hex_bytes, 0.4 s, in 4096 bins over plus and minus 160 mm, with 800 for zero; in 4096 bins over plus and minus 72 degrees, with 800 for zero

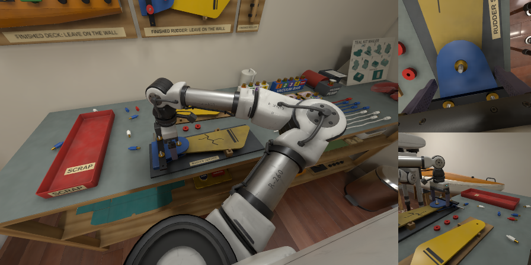R -106 412 345, 0 100 0, 28 0 -96, 109. Base. Camera 475, 0 71 71, 100 0 0

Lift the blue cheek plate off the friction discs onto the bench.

8077FF8068008008005E8800800800
